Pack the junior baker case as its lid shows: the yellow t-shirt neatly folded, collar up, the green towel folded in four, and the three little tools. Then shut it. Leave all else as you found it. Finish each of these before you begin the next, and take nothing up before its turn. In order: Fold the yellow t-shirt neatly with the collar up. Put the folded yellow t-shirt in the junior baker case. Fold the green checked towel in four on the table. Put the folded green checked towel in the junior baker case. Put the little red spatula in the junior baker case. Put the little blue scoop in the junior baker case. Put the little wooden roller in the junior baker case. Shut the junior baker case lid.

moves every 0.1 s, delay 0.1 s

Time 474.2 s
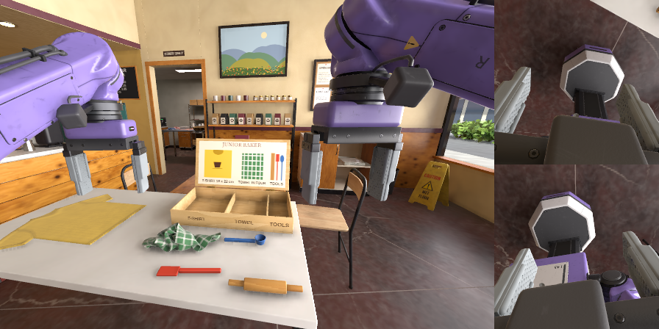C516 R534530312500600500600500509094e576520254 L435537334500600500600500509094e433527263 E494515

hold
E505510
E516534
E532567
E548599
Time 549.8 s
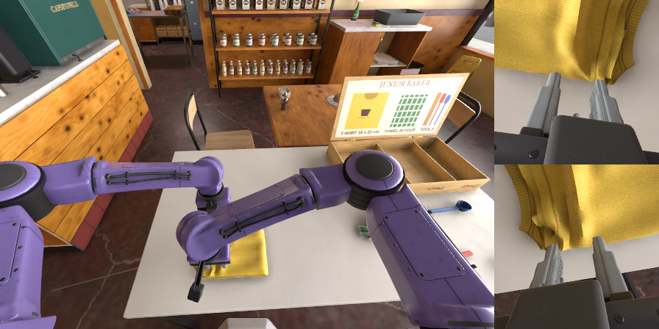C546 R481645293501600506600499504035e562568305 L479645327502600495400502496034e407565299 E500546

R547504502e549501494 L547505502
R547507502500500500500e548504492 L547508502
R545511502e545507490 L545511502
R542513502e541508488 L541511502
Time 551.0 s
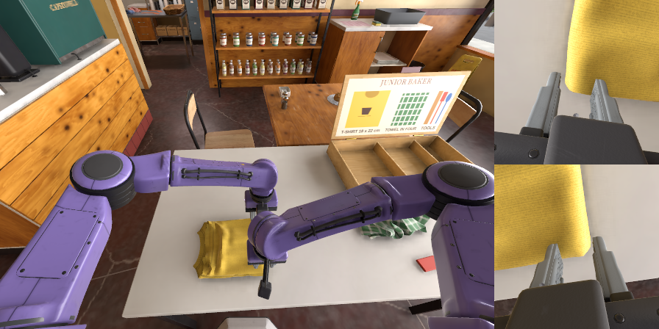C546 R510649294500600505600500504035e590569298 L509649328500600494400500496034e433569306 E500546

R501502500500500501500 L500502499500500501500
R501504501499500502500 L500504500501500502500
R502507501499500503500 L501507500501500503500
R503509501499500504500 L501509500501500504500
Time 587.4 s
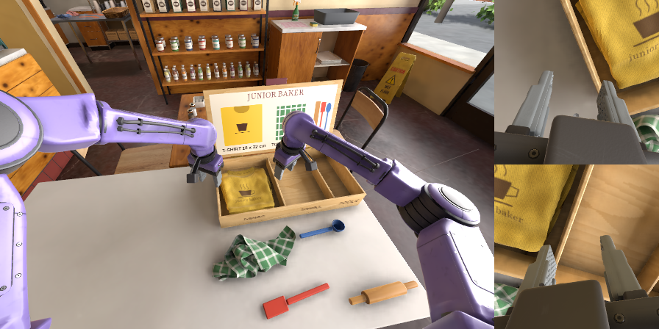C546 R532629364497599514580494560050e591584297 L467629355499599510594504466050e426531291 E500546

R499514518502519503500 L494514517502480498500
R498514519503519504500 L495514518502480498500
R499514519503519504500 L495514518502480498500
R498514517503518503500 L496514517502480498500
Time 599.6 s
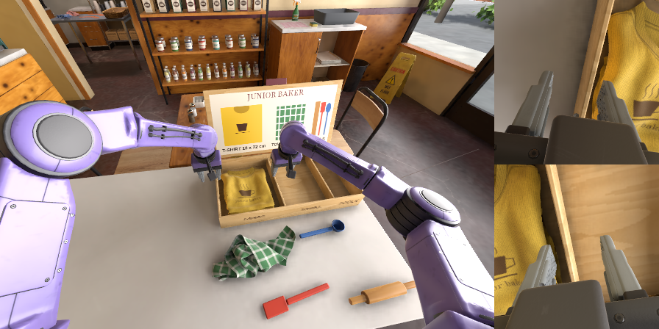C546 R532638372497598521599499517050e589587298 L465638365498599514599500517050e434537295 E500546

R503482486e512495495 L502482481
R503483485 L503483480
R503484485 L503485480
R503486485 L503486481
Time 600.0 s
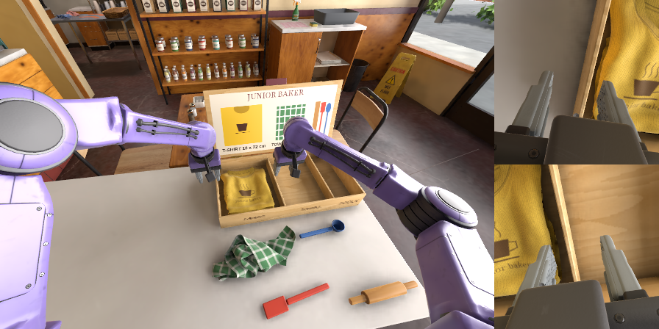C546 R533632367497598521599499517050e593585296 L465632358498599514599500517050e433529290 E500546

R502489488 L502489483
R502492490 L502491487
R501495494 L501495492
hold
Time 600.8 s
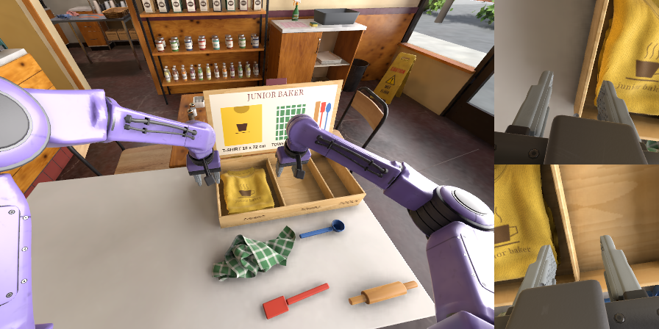C546 R534628363497598520598499518041e596583294 L466628353498599514599500516043e432525286 E500546

R501500489499489498500 L501500478499511501500e488494493
R501500486498485498500 L501500472498514501500e487492490
R501500484498482497500 L501500468498517501500
R501501483498481496500e507504495 L501499466497519501500
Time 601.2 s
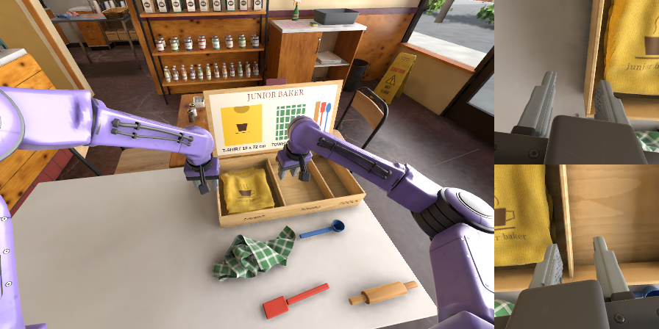C546 R534628358496598518594497534036e598583293 L466628344499599512600501500044e428522283 E500546

R501501482498480496500e505505496 L502500464497519502500
R501501482498480496500 L501500464497519502500
R501501482497480497500 L501500465497519502500
R501502482497480496500 L502500467497520501500
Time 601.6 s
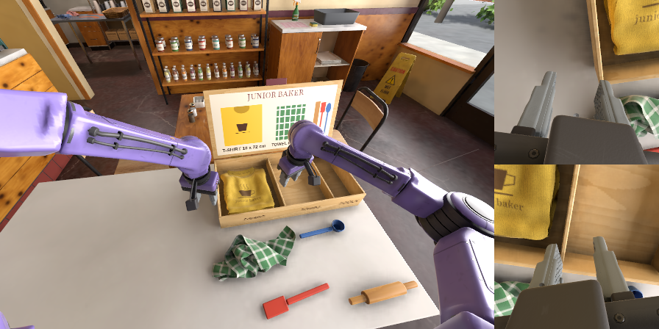C546 R534629352497599515582494556036e601585291 L467628331500600509597503476044e424519279 E500546

R501502483497479496500 L503500468497520501500
R501501483498480496500e505503496 L503500468497519501500e487498492
R501501483498480497500e505505496 L503500469497519502500e489499493
R501502483498481497500 L504501470498520502500e489499494
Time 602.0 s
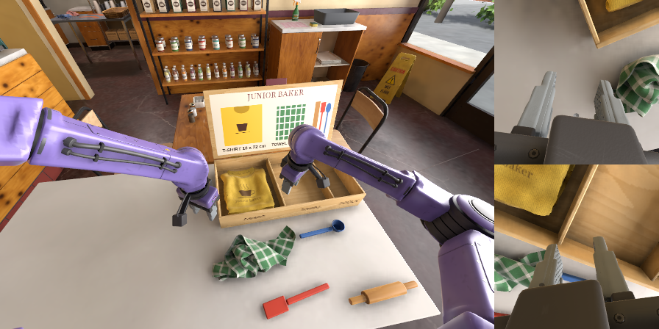C546 R535629346498599512565492576036e603585290 L468628320500600506588503453044e420518275 E500546

R501503483497481498500 L504502471498520501500
R501504483497482498500 L505503472498520500500
R501505484497482499500 L504505472498520500500
R501507484498482499500 L504506472499521501500
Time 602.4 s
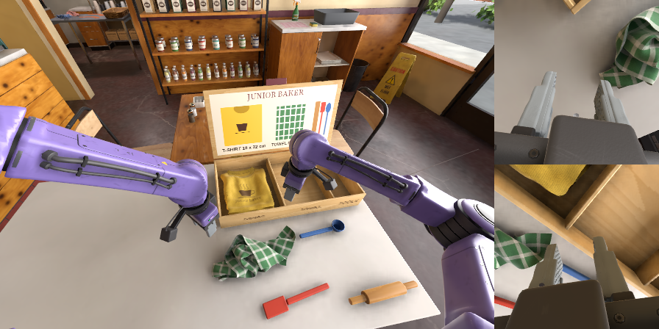C546 R535630340498600508546494589036e605586288 L469629309500600504573503432044e416517274 E500546

R501508484498482499500e504507495 L504508473499521501500
R501509483498483498500e504508495 L504509473498521501500
R500509484497483498500e503507496 L505511474498520500500
R500510484497483498500e502508496 L504512475498520500500
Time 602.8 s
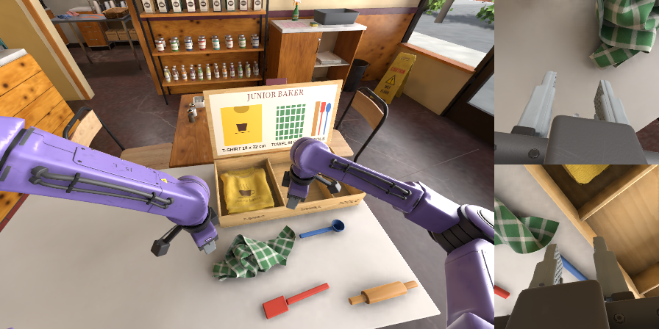C546 R535633334498600505525495597036e606588286 L470632300500600503553502415044e415518274 E500546

R500511484497482499500 L504513475499520500500
R501512484498482499500 L504514476499521500500
R502512485498483499500 L504514477499520500500
R501511487498485499500 L503513480499518500500e503507510
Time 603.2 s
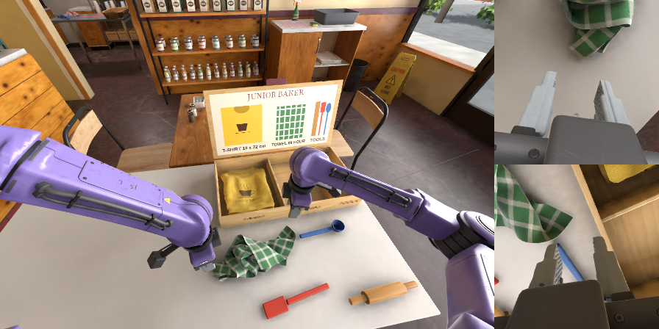C546 R535638328499600502503498600036e607591284 L472637291500600501530501405044e417519277 E500546

R500510489498487499500 L502510484499515500500
R500507492499490499500 L501508488499511500500
R500504495 L501505493499507500500
hold
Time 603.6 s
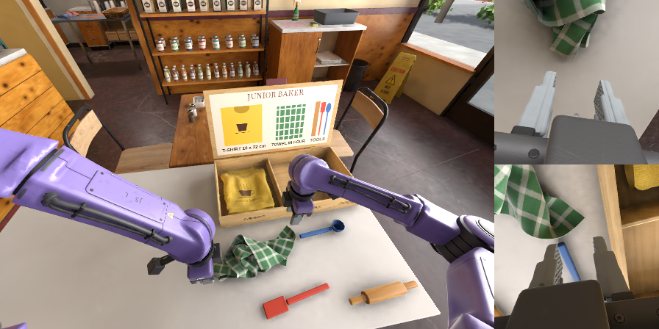C546 R535640325500600500490500599036e608593283 L472640286500600500515500401044e418521280 E500546

hold
hold
R499504500500502500496
R499507500500504500500
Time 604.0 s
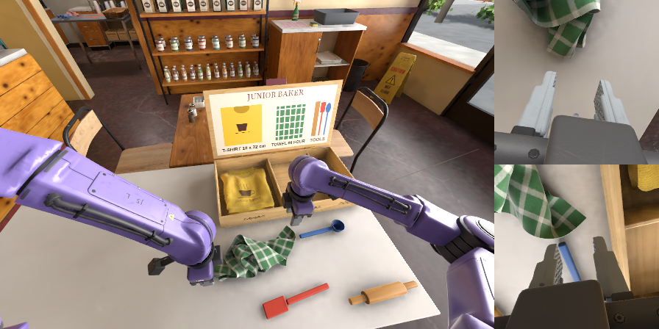C546 R535641325500600500490500599032e608593283 L472641286500600500514500401044e418522280 E500546

R498512500500506500500
R498515500500508500500e498508499
R497519500500510500500e498511498
R498520500501511500500e498512497
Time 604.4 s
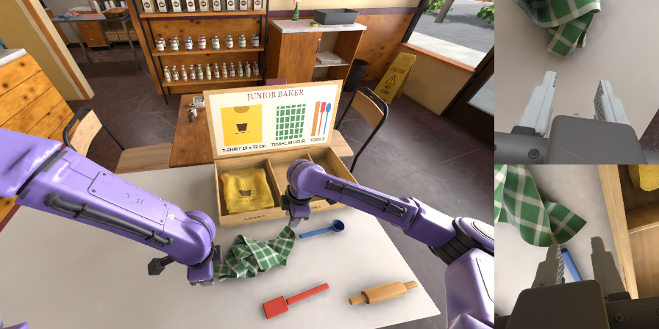C546 R535645325500600500497500600032e607594283 L472641286500600500514500401044e418521280 E500546

R498521501501510500500
R499521501501508500500
R499521501
R499521500
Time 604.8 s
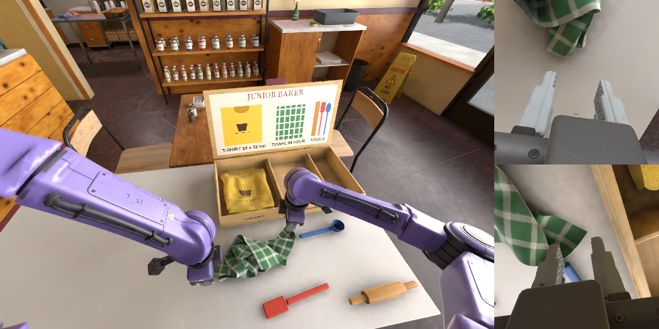C546 R534654325500600501510499600032e606599282 L472641286500600500514500401044e418521280 E500546

R500520499
R500518500e498511496
R500515500
R500512500
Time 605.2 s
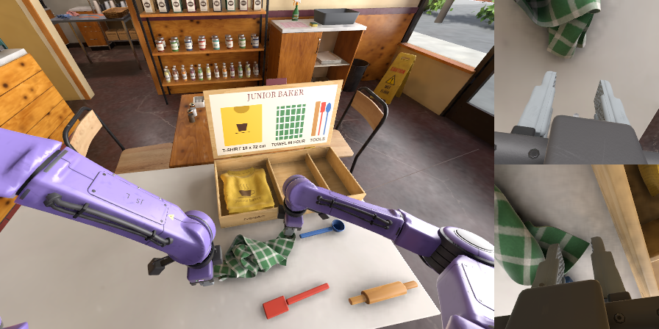C546 R534660325500600501510499600032e605602281 L472641286500600500514500401044e418522280 E500546

hold
hold
R500502500
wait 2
R500502500500500500490
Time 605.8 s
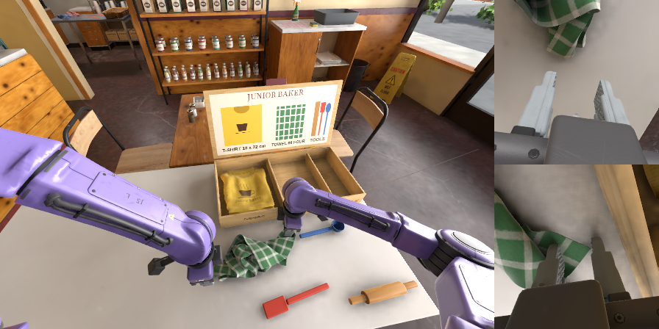C546 R534662325500600501510499600032e605603281 L472641286500600500514500401044e418522280 E500546

R500502500500500500490
R500502500500501500490
R500502500500501500490
R500502500500500500494
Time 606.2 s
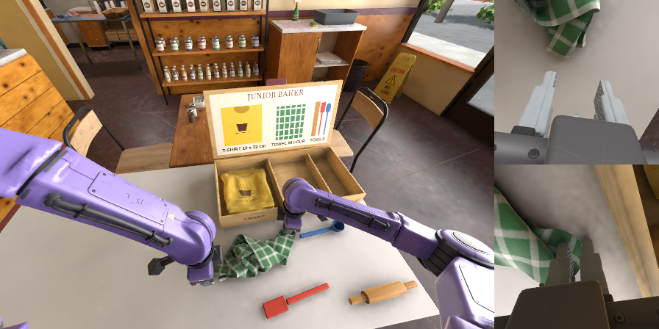C546 R534662325500600501510499599012e605603281 L472641286500600500514500401044e418522280 E500546

R500502500500500500494
hold
R501502500500500500495
hold
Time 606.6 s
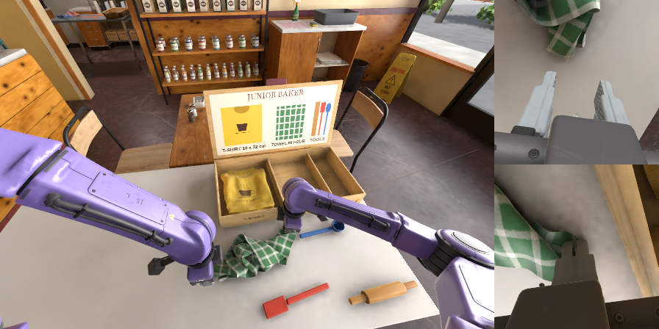C546 R534662325500600501510499599000e605603281 L472641286500600500514500401044e418522280 E500546

hold
L500500500
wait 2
R500497500 L498498500
R500493500 L496496500
R499486499 L495494500
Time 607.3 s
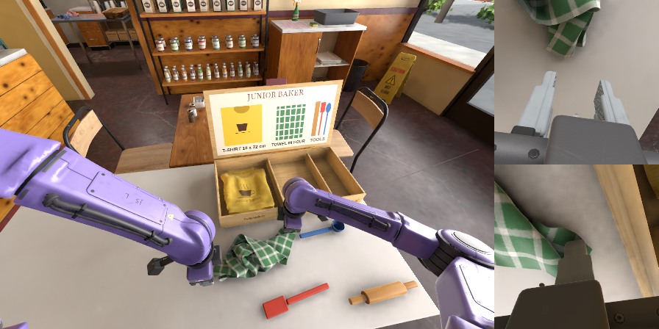C546 R534661325500600501510499600000e606602281 L472640286500600500514500401044e417521279 E500546

R498482498 L495495500
R498486498
hold
hold
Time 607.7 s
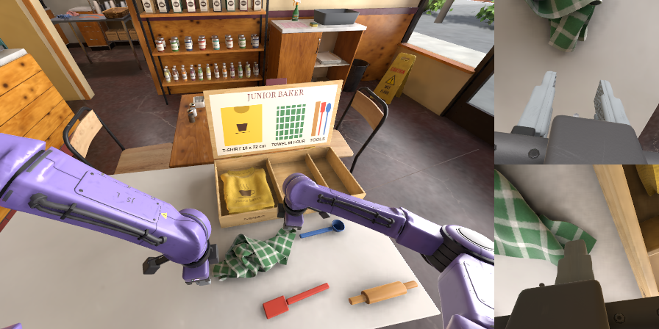C546 R533656325500600501510499600000e606600282 L471639286501600500514500401044e415521278 E500546

hold
R500500501500503500529
R500499501500507500500e499502500
R501499502500511500500
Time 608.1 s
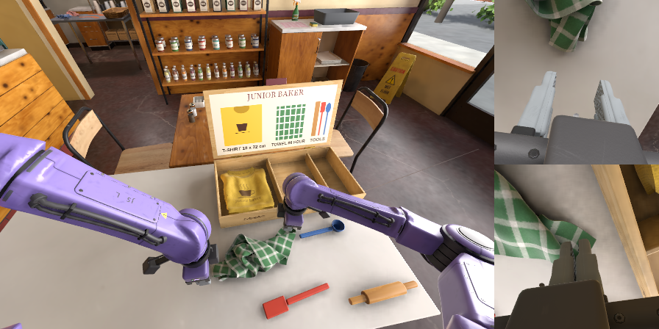C546 R533656325500600501513499599029e606600282 L471639286500600500514500401044e415521278 E500546

R501499503500514500500
R502500503500516500500
R501499503500518500500
R501499503500519500500e500498501
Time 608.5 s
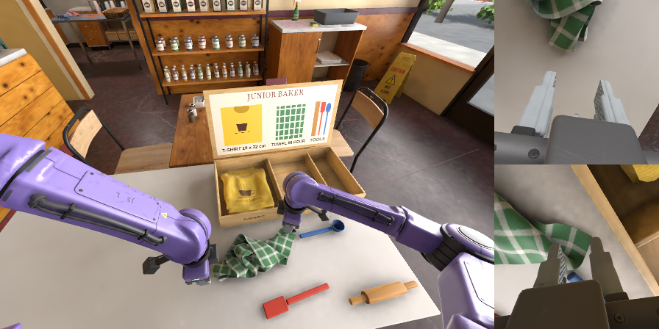C546 R534656326500600501532499595029e606599283 L471639286500600500514500401044e415521278 E500546

R501499502499519500500
R501500501499519500500
R501500501499519500500
R500502501500519501500e500501499
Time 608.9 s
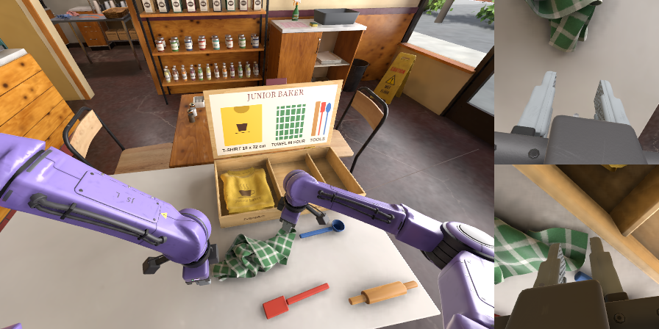C546 R534656326500600500554500584029e606598283 L471639286500600500514500401044e415521278 E500546

R500503501500519501500
R500507500499519501500
R500510499499517501500
R500512499499512501500
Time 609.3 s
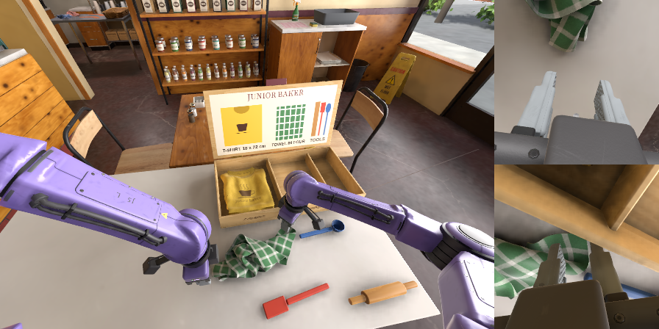C546 R534658327499600499572501570029e606599283 L471639286500600500514500401044e415521278 E500546

R500512499500506500500
R500510500
R500508500e499507498
R500505500
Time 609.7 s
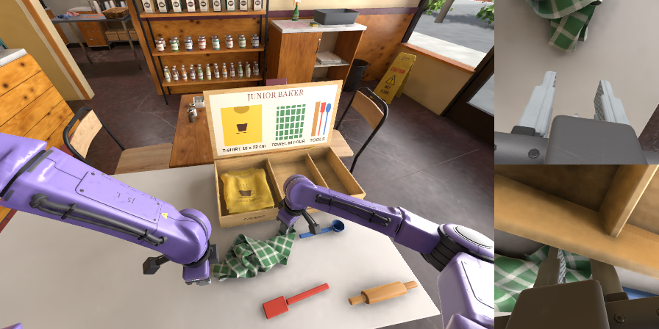C546 R534662326499600499576501566029e606600282 L471639286500600500514500401044e415521278 E500546

hold
hold
hold
R500502500500500500490
R500502500500500500490
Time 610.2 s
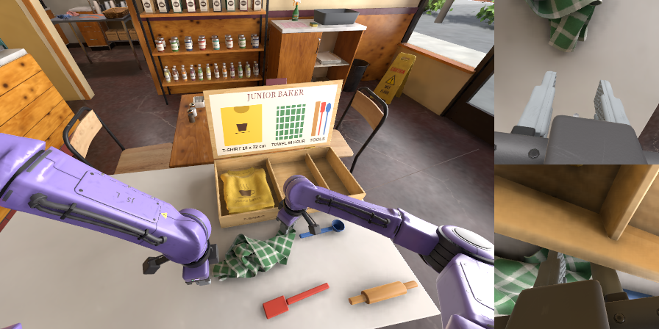C546 R534662327499600499576502566021e606601282 L471639286500600500514500401044e415521278 E500546

R501502500500500500490
R501502500500500500491
R501502500500500499494
R501502500500499499495
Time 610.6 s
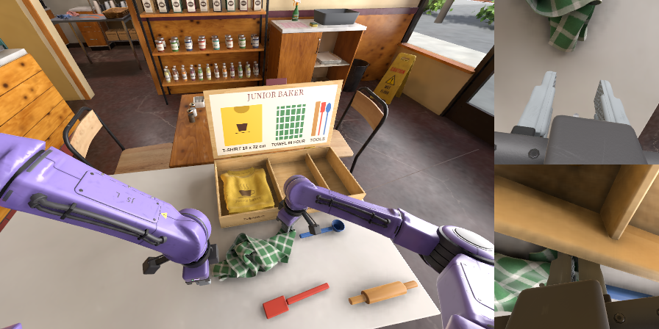C546 R534662327499600499576502565003e606601282 L471639286500600500514500401044e415521278 E500546

hold
hold
R501502500500500500500
hold
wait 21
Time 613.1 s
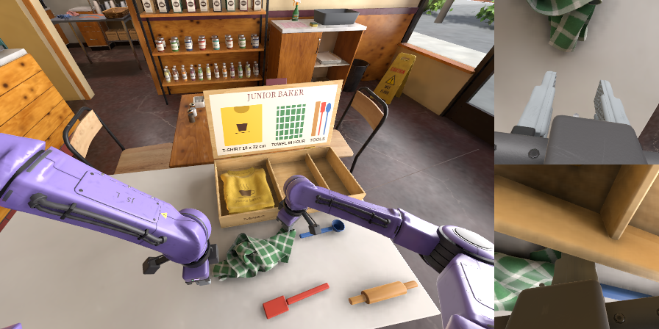C546 R534662327499600499575501566003e606601282 L471639286500600500514500401044e415521278 E500546

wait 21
R500497500 L497498505
R499491499501499500500 L493496510500500501500
R498483498503498501500 L489494516
R496477496504498502500 L487493519
R494472494504497503500e507492497 L485493519501500499500
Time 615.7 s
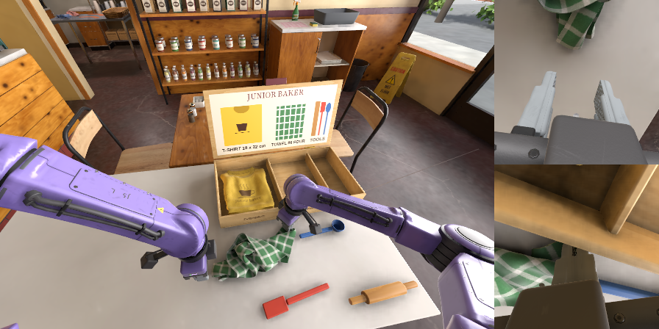C546 R534658326498600501574501567003e607598282 L468637290500600500514500401044e411522276 E500546

R491470492504495504500 L485492517501500498500
R489470491505494505500 L485492515501501497500
R487470489505493506500 L487491514500501497500
R485470487505493506500 L487491512500501497500
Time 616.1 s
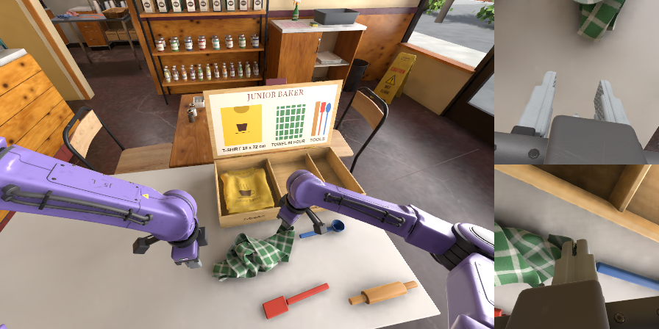C546 R531648323493599507570500571003e610595281 L463634296503600500513500401044e401524273 E500546

R484470486505493506500e503494499 L488491511501501497500
R484470487505494505500e502495500 L488491510501501497500
R484470487505494506500e501495501 L489491510501501496500e478511488
R484469488504494506500e501492502 L490491510500501496500e478512488
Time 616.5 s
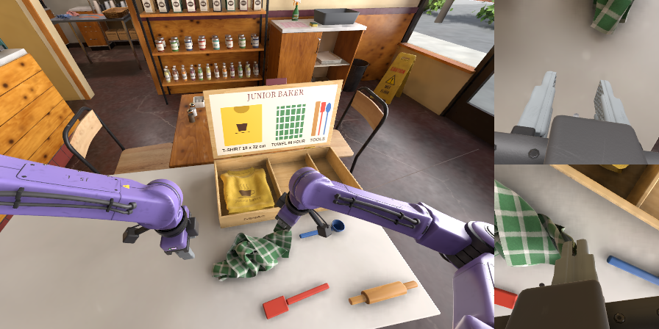C546 R525637319485598513564500577003e611593281 L458631300507600501512500401044e393527268 E500546

R485469489504494506500e501492502 L491492509501501496500e479513488
R485468490504494506500e500491503 L492491509501502495500e480513487
R485469490504494506500e500492503 L492492508501502494500
R484468490504494507500e500491503 L492491508500502493500
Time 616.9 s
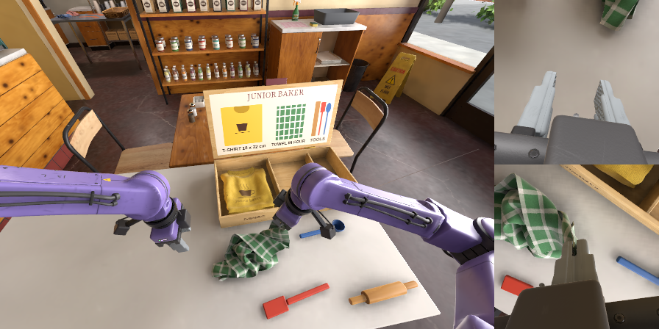C546 R519625315476596517558500581003e611589281 L455628303513599502510500401044e385532263 E500546

R484468491503494507500e498492504 L493491508500501493500
R484467491503494507500e497491505 L493491508501501493500
R485467491504494506500e496491506 L494492507501502493500
R486467492504494506500e496491506 L494492507501502493500
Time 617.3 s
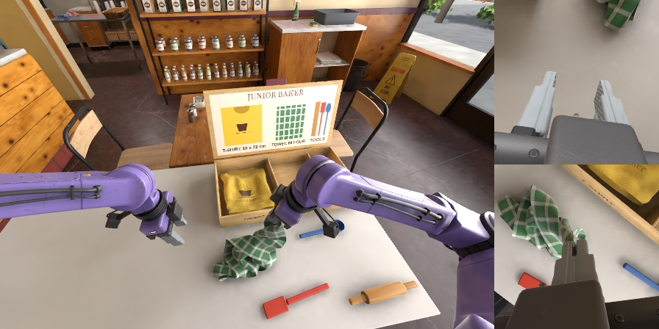C546 R514614311467593519552501585003e610586283 L453625306522598502509500400044e378538258 E500546

R486467492504494507500e496491505 L494491507500502494500
R487467493503494507500e496492505 L494491506500502493500
R488467494503494507500 L494491505501502493500
R489466495503494507500 L494491505501502493500
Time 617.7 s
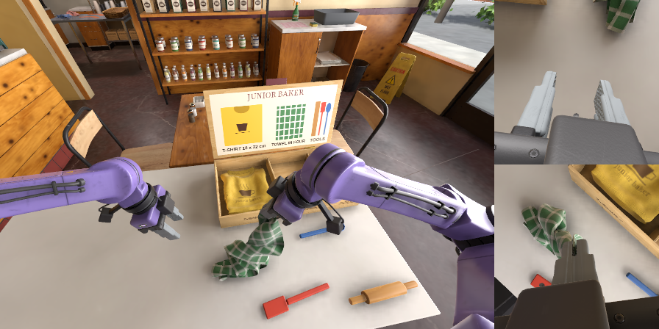C546 R509602309459589521546501589003e609583285 L451621309530595501506500400044e373544254 E500546

R490466495504495506500 L494492504501501493500e487523489
R492466496503495506500 L495491504500501493500e487526490
R493466497502496505500 L495491503500501493500e488527490
R493466498501496505500 L495491503500502493500e490527491
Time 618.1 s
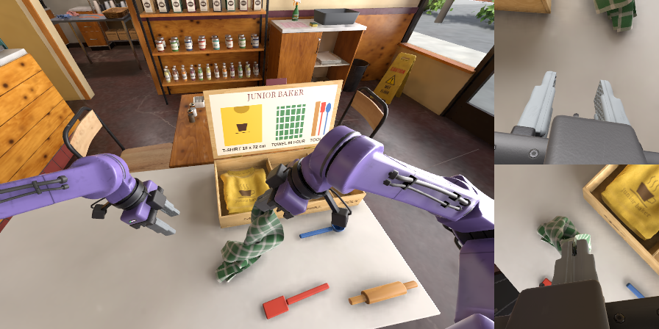C546 R505589307451584521540500592003e608579287 L449618310539592502504500400044e369553250 E500546

R493465498502496505500 L495491503500502493500
R494465498502496505500e498480501 L495491503500502492500e497513495
R494464497502496505500e499478500 L494491503500501492500e494521491
R495465498501496505500e501475498 L495490503500501492500e494524491
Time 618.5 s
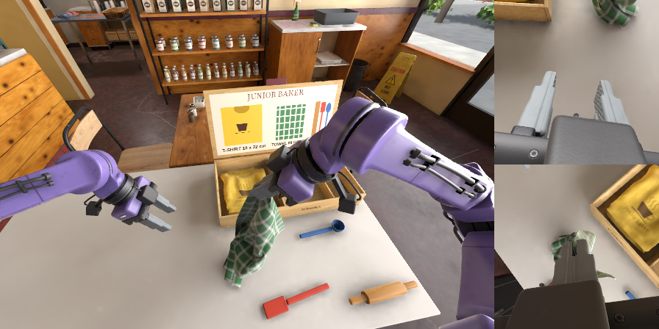C546 R503577306445581521535500594003e607572288 L447615311547588501502500400044e366561247 E500546

R494465497501496505500e499479499 L494491502500501493500
R495464499501496505500 L495490502500502493500
R495464498502496505500e498482499 L495491502500502493500
R497464499502496505500e499478496 L496490502500502492500
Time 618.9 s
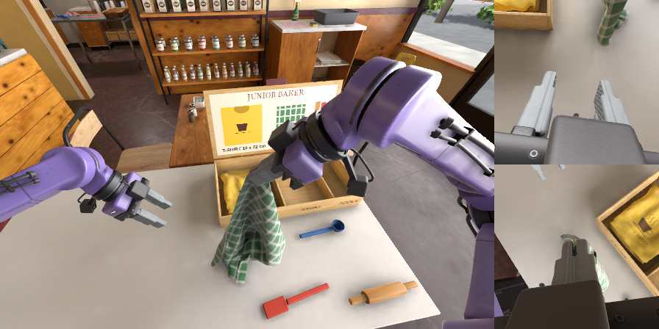C546 R501564306439577519531501595003e606565287 L445612312555583500500500400044e365568244 E500546

R497464499502496505500e498480497 L495491501500501492500
R498465499501497505500e496485499 L495491501501501493500
R498468499501497504500e496486499 L496492500500501494500
R499473500501497504500e498486497 L497493501500501495500
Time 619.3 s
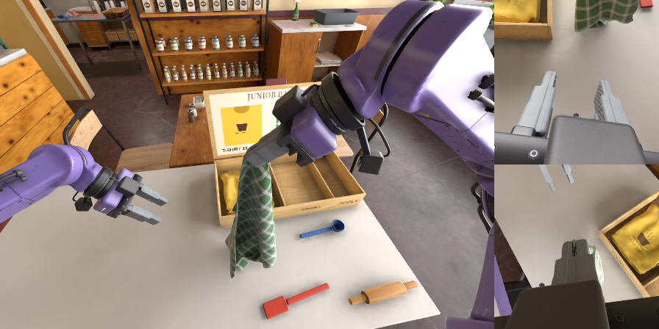C546 R500553305435574518527500596003e605559287 L443609313562578499499500400044e364572243 E500546

R500479500e500488496 L498494500500501496500
R500488500e501493497
hold
hold
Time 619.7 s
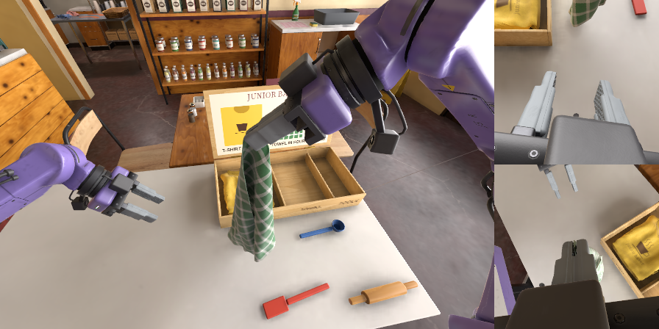C546 R500544305432571517524500597003e605554286 L442606313566575498497500400044e364574241 E500546

R500500500
hold
hold
hold
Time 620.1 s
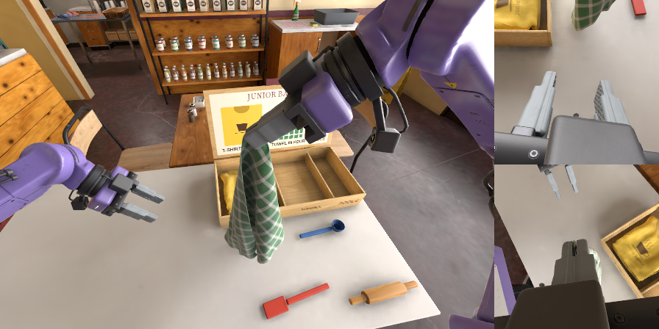C546 R500544305432571517524500597003e605554286 L442606313566575498497500400044e364574241 E500546

hold
hold
hold
hold
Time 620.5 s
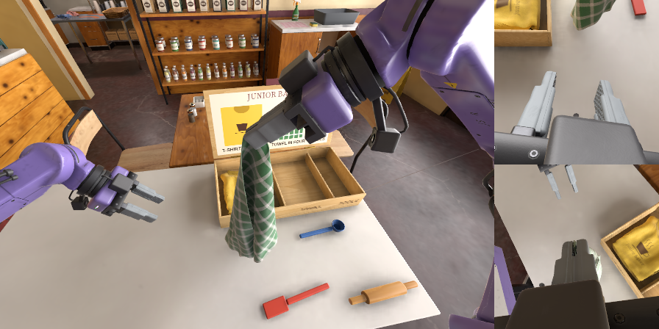C546 R500544305432571517524500597003e605554286 L442606313566575498497500400044e364574241 E500546

hold
hold
hold
hold
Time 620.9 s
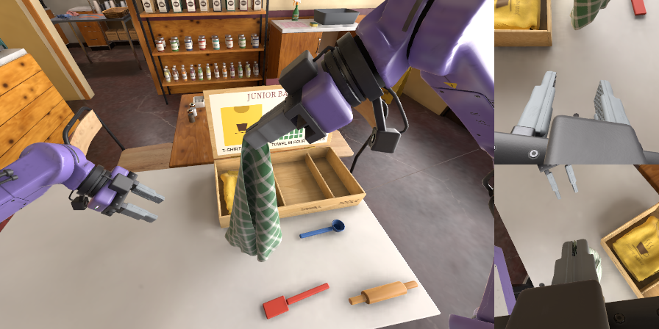C546 R500544305432571517524500597003e605554286 L442606313566575498497500400044e364574241 E500546

hold
hold
hold
hold
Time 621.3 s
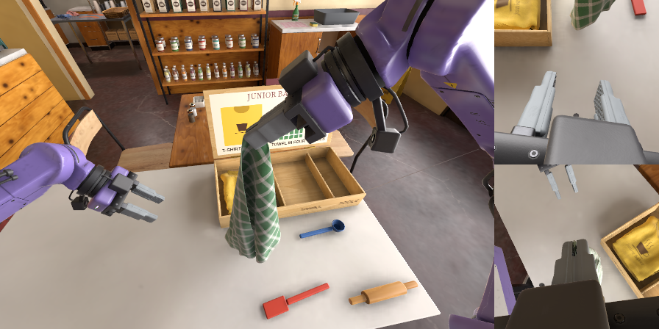C546 R500544305432571517524500597003e605554286 L442606313566575498497500400044e364574241 E500546

hold
hold
hold
hold
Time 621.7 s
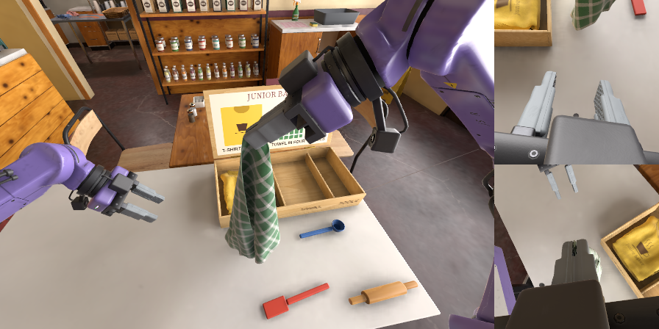C546 R500544305432571517524500597003e605554286 L442606313566575498497500400044e364574241 E500546

hold
hold
hold
hold
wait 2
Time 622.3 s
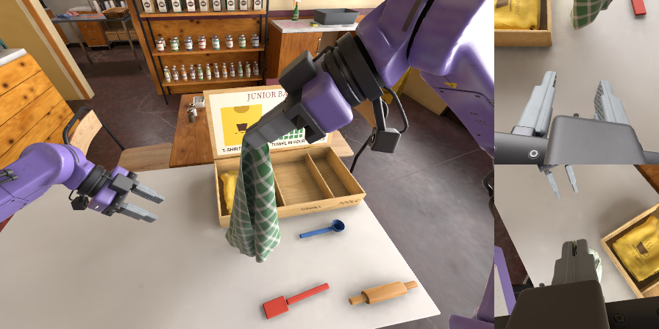C546 R500544305432571517524500597003e605554286 L442606313566575498497500400044e364574241 E500546

hold
hold
L504500502499501497500
L509499504499503494500
L515499506498504490500e503482514
